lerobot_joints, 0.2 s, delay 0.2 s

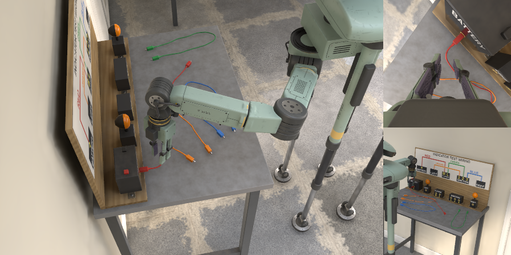R joints -65 103 80 84 85 98 116, 772 229 930, 11 10 -99, 69 -72 0, 28. Torso joints 587. Base. Camera 763 974 1963, -8 -62 -78, -98 17 -3
{"j1.pos": -64.8, "j2.pos": 103.4, "j3.pos": 79.8, "j4.pos": 83.7, "j5.pos": 85.3, "j6.pos": 97.6, "j7.pos": 116.1, "grip.pos": 23, "t1.pos": 587.1, "forward.pos": 0.0, "left.pos": 0.0, "turn_left.pos": 0.0}

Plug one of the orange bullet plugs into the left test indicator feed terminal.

{"j1.pos": -66.9, "j2.pos": 105.7, "j3.pos": 80.9, "j4.pos": 90.8, "j5.pos": 81.2, "j6.pos": 102.2, "j7.pos": 65.0, "grip.pos": 23, "t1.pos": 586.9, "forward.pos": 0.0, "left.pos": 0.0, "turn_left.pos": 0.0}
